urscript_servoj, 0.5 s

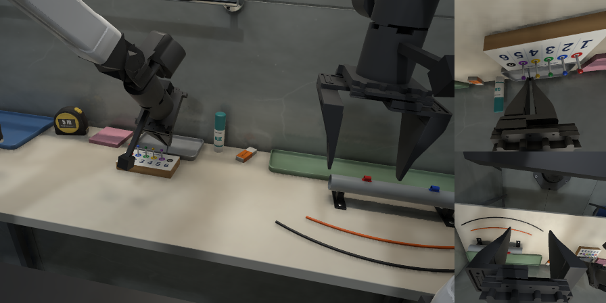R joints 8 0 101 79 89 7, 284 -260 201, -1 2 -100, 0 100 2, 75. L joints 28 40 93 5 106 16, 551 74 41, 69 -7 -72, 11 99 1, 5. Camera -55 -148 382, 86 12 -49, 18 -98 7
servoj([0.1358, 0.0001, 1.7695, 1.3776, 1.5495, 0.1308]) # right
rq_move(0) # right
servoj([0.4944, 0.6988, 1.6226, 0.0875, 1.8429, 0.2764]) # left
rq_move(238) # left

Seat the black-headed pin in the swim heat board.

servoj([0.5137, 0.6068, 1.7134, 0.0831, 1.8526, 0.2963]) # left
rq_move(242) # left
